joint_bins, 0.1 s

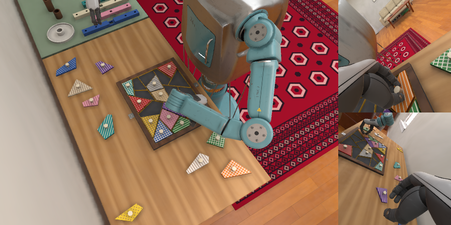R joints 66 78 -55 105 110 -67 -44, 448 -339 182, 0 0 -100, 42 91 0, 25, tips 15 27 124, 21 67 125, 4 66 125. L joints 55 53 -72 120 96 -96 -102, 268 218 31, 0 0 -100, 97 24 0, 10, tips 15 -33 124, 21 -62 125, 4 -56 124. Torso joints 286. Base. Camera 614 622 986, -22 -42 -88, -87 49 -1

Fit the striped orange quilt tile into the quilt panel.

128 128 128 128 128 128 128 66 128 128 128 128 128 128 128 128 128 129 128 128 129 129 128 129 59 128 133 128 128 124 128 128 122 129 128 128 128 128
